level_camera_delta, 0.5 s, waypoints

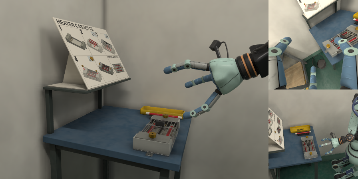R 137 98 545, -77 44 46, 61 74 30, 130, tips 0 -74 147, 63 36 148, -62 36 147. Base. Camera 345, 1 18 98, 100 -3 0

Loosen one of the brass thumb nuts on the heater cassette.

R505518550415553530476t500515500i486491501m514492501 B500500500
